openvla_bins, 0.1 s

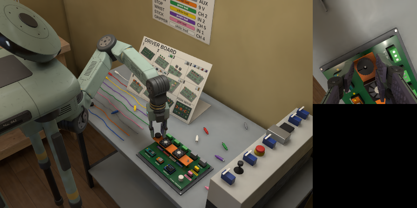R 6 120 1291, 0 77 64, 97 -15 17, 33. Base. Camera 995, 0 -77 -63

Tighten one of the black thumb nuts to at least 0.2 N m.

128 128 128 128 128 128 45 128 128 128
